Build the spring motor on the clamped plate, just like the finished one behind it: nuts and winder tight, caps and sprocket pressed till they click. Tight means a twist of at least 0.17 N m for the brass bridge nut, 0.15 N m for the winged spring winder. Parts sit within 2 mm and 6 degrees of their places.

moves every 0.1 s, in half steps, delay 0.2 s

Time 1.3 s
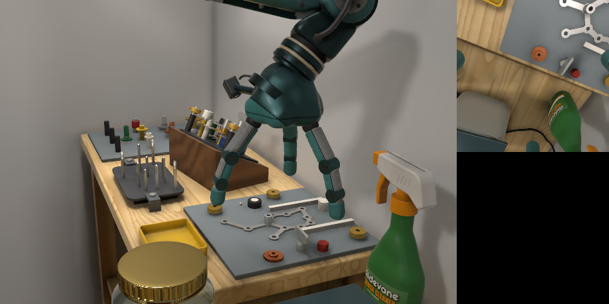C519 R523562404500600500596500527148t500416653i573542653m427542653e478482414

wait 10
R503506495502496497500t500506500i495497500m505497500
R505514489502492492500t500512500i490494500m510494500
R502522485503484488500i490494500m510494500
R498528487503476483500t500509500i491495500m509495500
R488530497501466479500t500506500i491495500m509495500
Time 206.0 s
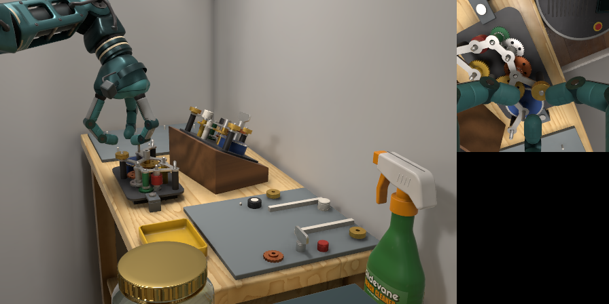C519 R459569473500600501415500553031t500476636i520512636m480512636e410510426

R589496440500506500500
R593500445500506500500
R597500457498506499500
R602498471499506497500
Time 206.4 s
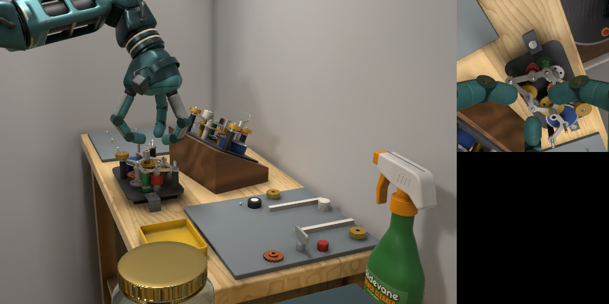C519 R476566461500600501417499556034t500474636i522513636m478513636e411510427

R607498486499506497500
R606498500498506499500
R607498514498506499500
R604496522499506497500
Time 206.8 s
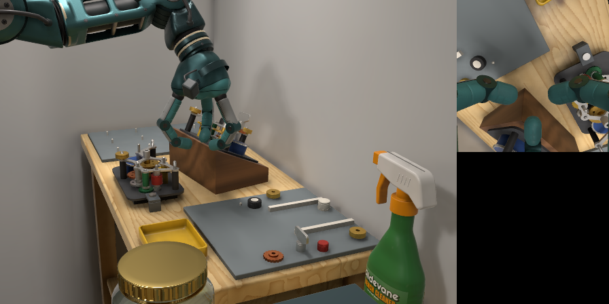C519 R497565455500600500420500560034t500474636i522513636m478513636e423508433

R602496525501506498500
R596500524501506498500
R570514520
R539526510
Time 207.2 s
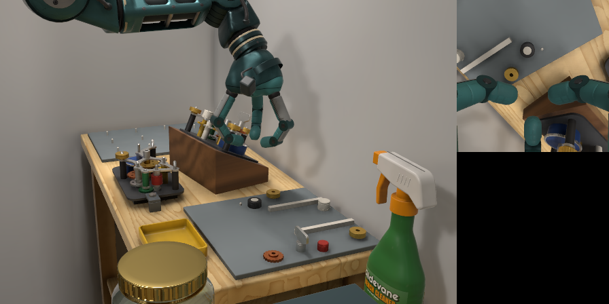C519 R518565459500600500422500563034t500474636i522513636m478513636e443501441

R514522504
hold
hold
hold
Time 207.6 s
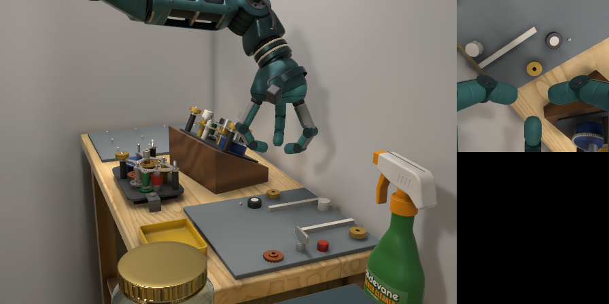C519 R526569461500600500423500564035t500474636i522513636m478513636e454494446

hold
R500512500e502510501
R500528500e502526501
R500542500e502538501
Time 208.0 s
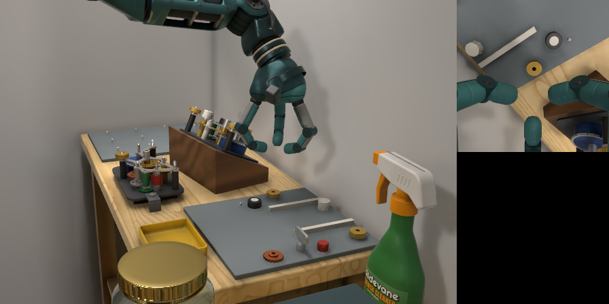C519 R526569461501600500423500564035t500474636i522513636m478513636e454494446

R500546500e502542501
R500546500e502540501
R500536500e500542500
R500518500e498532499
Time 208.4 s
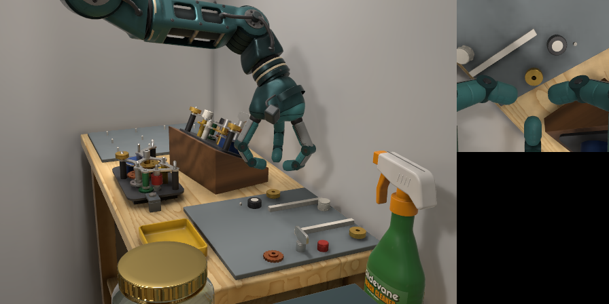C519 R526578461501600500423500564035t500474636i522513636m478513636e454501446

Re498516499
hold
hold
hold
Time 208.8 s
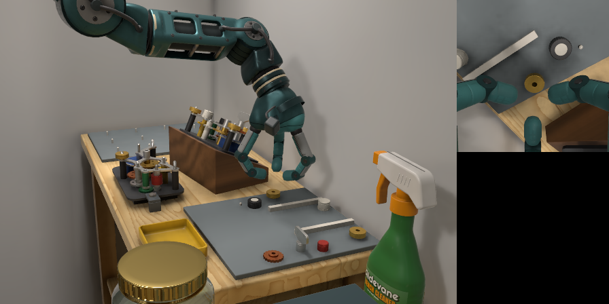C519 R526581461501600500423500564035t500474636i522513636m478513636e454507446

R498520499499502502500t500502500i499499500m501499500
R498536496t500503500i498499499m503499499
R499542497t500502500i499499500m501499500
R498536499t500502499i497499499m503499499
